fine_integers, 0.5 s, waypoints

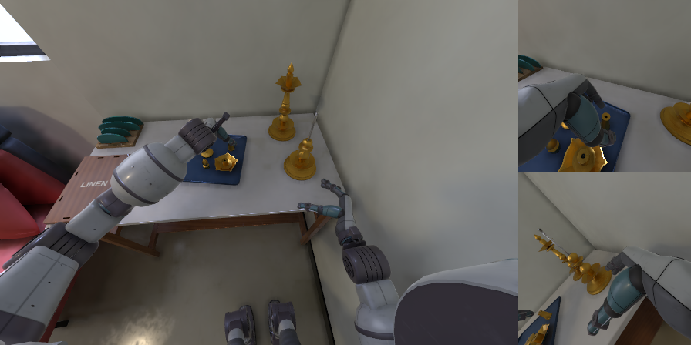R 438 -248 90, 74 57 -35, 58 -81 -8, 119, tips 21 -14 152, 30 130 154, 6 130 155. L 747 51 116, 27 -50 -82, -87 -50 1, 40, tips 21 -16 153, 21 -99 155, 9 -55 92. Camera 177 -10 650, 56 -8 -82, -13 -99 0
43792,-24771,8952,-22009,-6421,-14816,11900,2133,-1360,15191,2993,12961,15360,578,13028,15451,74706,5115,11608,23714,-13697,7295,3997,2127,-1645,15348,2115,-9887,15474,871,-5477,9249

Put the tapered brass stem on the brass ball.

43825,-24795,8930,-22013,-6417,-14822,11900,2125,-1353,15192,2996,12954,15362,572,13022,15453,75953,8262,10326,24549,-12792,7485,4048,2123,-1656,15349,2113,-9906,15475,873,-5387,9168
